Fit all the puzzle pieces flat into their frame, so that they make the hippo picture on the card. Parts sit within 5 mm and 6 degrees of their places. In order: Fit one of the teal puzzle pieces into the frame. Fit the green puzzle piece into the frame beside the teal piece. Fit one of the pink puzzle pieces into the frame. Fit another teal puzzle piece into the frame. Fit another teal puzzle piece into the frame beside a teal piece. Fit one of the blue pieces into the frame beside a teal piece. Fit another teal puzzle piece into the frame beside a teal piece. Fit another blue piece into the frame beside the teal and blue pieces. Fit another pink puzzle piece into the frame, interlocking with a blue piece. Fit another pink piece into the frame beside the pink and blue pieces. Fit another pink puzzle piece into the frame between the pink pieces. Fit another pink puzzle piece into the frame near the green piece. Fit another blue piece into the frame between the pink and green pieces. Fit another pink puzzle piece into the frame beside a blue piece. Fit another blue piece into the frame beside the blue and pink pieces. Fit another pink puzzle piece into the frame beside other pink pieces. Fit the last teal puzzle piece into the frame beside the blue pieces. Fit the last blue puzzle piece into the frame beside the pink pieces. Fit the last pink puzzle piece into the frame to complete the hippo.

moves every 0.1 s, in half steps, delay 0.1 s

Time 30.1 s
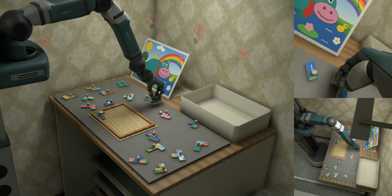C527 R512700644494599511591501542004t515537625i521556626m504555626e454572598

hold
R500500500
hold
R493490496
R477472491
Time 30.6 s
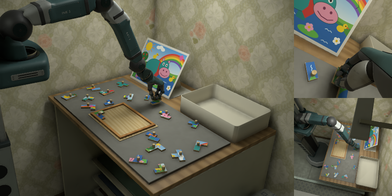C527 R512700644494599511591500541004t514537625i521556626m503555626e454572598

R451468479500498500500
R421480467500496500500
R402492461
R396498460500496502500
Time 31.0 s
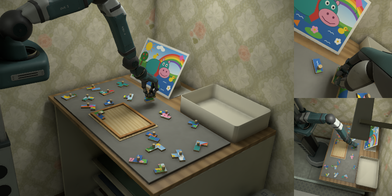C527 R502695639495599512590500543004t514537625i521556626m503556626e452562598

R395500457500496502500m501498499
R395502457500496502500
R394502459500494502500t501506498
R396502460500492502500
